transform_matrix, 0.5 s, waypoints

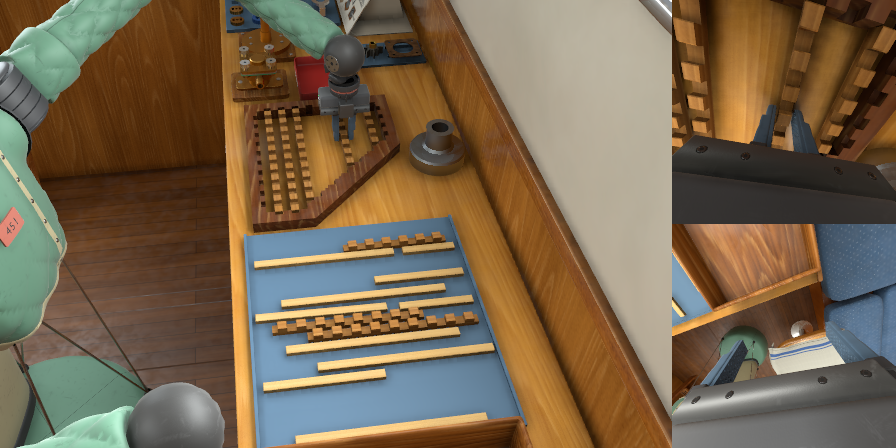R 568 -609 1074, 0 0 -100, 0 -100 0, 110. L 755 388 861, 0 0 -100, 99 11 0, 23. Base. Camera 706 -942 1871, 2 71 -70, 100 -2 0
right matrix: 1.000 0.001 -0.002 0.568 0.001 -1.000 0.002 -0.609 -0.002 -0.002 -1.000 1.074; gripper: 0.110
left matrix: -0.112 0.994 0.000 0.755 0.994 0.112 -0.001 0.388 -0.001 0.000 -1.000 0.861; gripper: 0.023
base: 0.000 0.000 0.000

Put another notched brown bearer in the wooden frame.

right matrix: 1.000 0.001 -0.001 0.568 0.001 -1.000 0.002 -0.609 -0.001 -0.002 -1.000 1.074
left matrix: -0.112 0.994 0.001 0.757 0.994 0.112 -0.001 0.384 -0.001 0.001 -1.000 0.883
